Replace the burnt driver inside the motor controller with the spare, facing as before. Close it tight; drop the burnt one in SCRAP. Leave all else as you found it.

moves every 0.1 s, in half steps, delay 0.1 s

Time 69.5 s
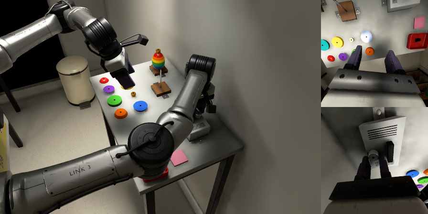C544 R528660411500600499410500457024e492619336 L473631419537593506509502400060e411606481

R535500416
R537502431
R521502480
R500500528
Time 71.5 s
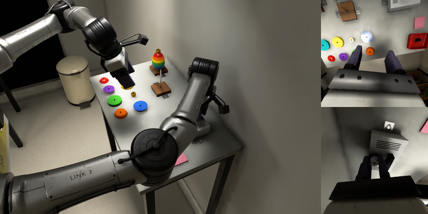C544 R531660404500600499429499429021e494618332 L473631418537593505509502400060e411606481

hold
R503500502501540498500e499508502
R503500502501578498500
R501500503500592500500
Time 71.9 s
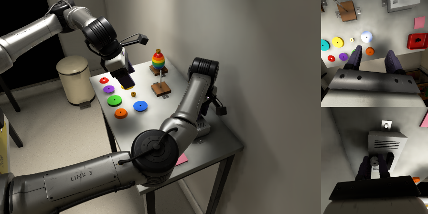C544 R531660404500600500413500451021e494619332 L473632418537593505509502400060e411606481

R501500503500588500500
R502500504500556500500
R502500501501524498500
hold
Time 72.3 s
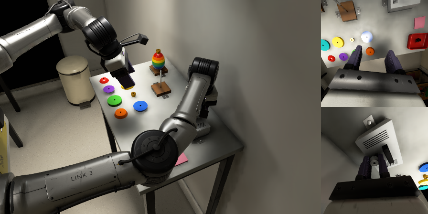C544 R531660404500600500401500490021e494620332 L473631418537593505509502400060e411606481

hold
R502500501500502500500
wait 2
R502500501500502500510
R503500499500502500505
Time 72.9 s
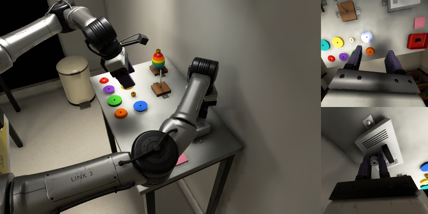C544 R531660404500600500400500491021e494620332 L473631418537593505509502400060e411606481

hold
hold
R499496502
R499486502
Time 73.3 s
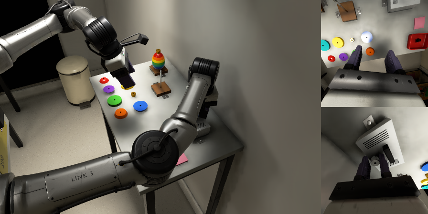C544 R531660404500600500400500491026e494619332 L473631418537593505509502400060e411606481

R497474493501500498500
R494460482502502497500
R488454462505502491500
R479454438508504486500
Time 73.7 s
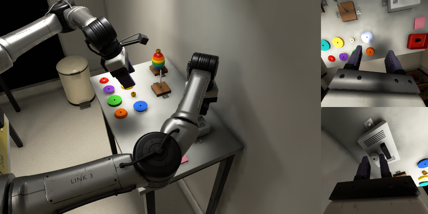C544 R529650399505600503400506493026e496617325 L473631418537593505509502400060e411606481

R473458421512506484540
R470458414513506482540e517504379
R470460411514506481540e509506389
R470460411512504479540
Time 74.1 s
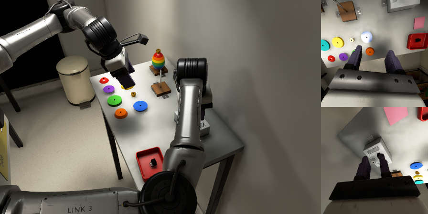C544 R523642382518598511402519498026e501617299 L473631418537593505509502400060e411606482

R470460414511504481540
R471460417513506482537
R476468432511506486500
R484480453506502490500
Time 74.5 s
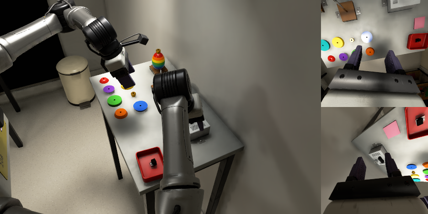C544 R517634365532593520405532504060e499616278 L473631418537593505509502400060e411606482

R491490476503500495500
R498496492
R501498498
hold
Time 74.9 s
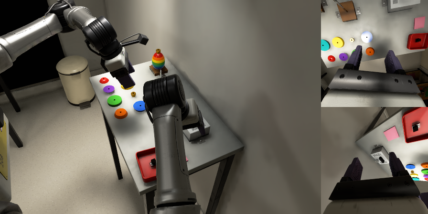C544 R516632362534592521406534504070e498616275 L473631418537593505509502400060e411606482

hold
hold
hold
hold
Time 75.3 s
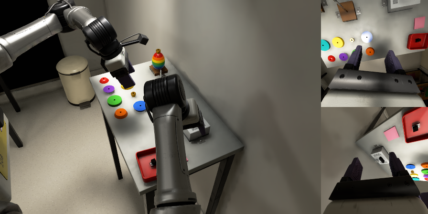C544 R516632362534592521406534504070e498616275 L473631418537593505509502400060e411606481

hold
hold
hold
hold
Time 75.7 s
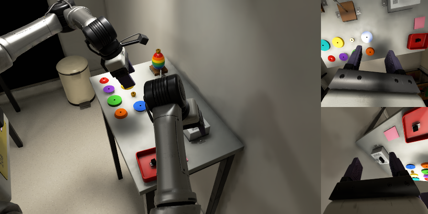C544 R516632362534592521406534504070e498616275 L473631418537593505509502400060e411606481

done
